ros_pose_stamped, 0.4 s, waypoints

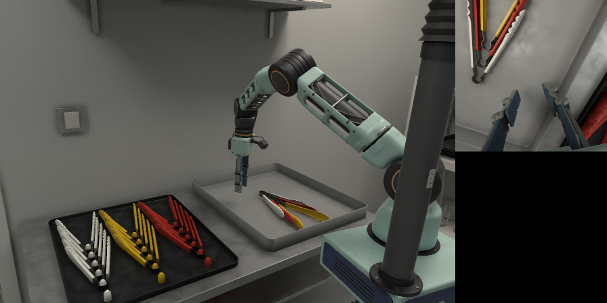R 614 133 104, 1 1 -100, -74 67 0, 50. Base. Camera -470 635 614, 88 -36 -31, -37 -93 3
pose: {position: {x: 0.6140, y: 0.1334, z: 0.1037}, orientation: {x: -0.407, y: 0.913, z: 0.001, w: 0.004}}
gripper: {position: 0.0498}
base: {forward: 0.0000, left: 0.0000, turn_left: 0.000}

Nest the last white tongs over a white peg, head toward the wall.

pose: {position: {x: 0.6646, y: 0.0445, z: 0.1009}, orientation: {x: -0.200, y: 0.980, z: 0.001, w: 0.003}}
